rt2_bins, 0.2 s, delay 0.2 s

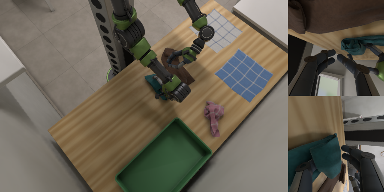R 297 -221 828, -79 38 -47, -42 21 88, 28, tips 0 -23 145, 12 22 147, -12 22 146. L 318 -109 871, -63 -44 -64, 58 -82 0, 3, tips 0 11 146, 12 -9 146, -12 -10 147. Base. Camera 441 -624 1750, -16 29 -94, 86 51 1

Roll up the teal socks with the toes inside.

0 133 126 130 128 128 128 202 128 128 128 128 128 128 128 128 128 128 128 128 128 128 128 247 128 128 128 128 128 128 128 128 128 128 128 128
